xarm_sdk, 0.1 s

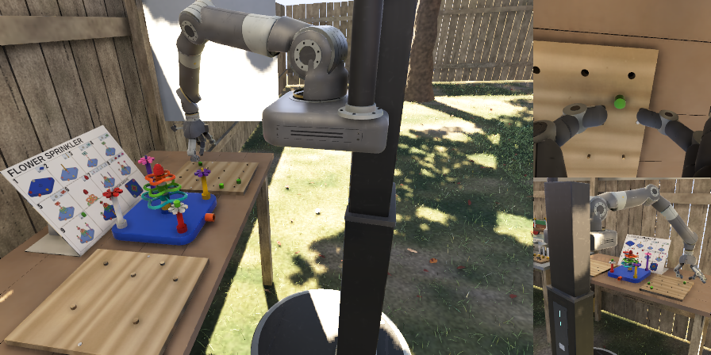R 647 -309 39, 1 -3 -100, 17 -98 3, 36, tips 0 -31 158, 30 122 159, 0 29 160, -30 124 157. Base. Camera -104 833 559, 32 -84 -43, -94 -33 -5
arm.set_servo_cartesian([646.6, -308.8, 39.2, 178.0, 0.0, 9.9])
arm.set_gripper_position(201)
arm.move_thumb(0.0, -30.7, 158.0)
arm.move_index(30.3, 122.3, 159.1)
arm.move_middle(0.0, 28.7, 159.7)
arm.move_ring(-30.3, 124.4, 157.1)
base.move(0.0, 0.0, 0.0)

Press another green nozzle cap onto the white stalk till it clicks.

arm.set_servo_cartesian([646.4, -308.4, 29.6, 178.0, 0.0, 9.9])
arm.set_gripper_position(150)
arm.move_thumb(0.0, -25.7, 158.0)
arm.move_index(30.3, 124.3, 157.1)
arm.move_middle(0.0, 23.7, 160.7)
arm.move_ring(-30.3, 123.8, 157.1)
base.move(-0.1, 0.0, 0.0)
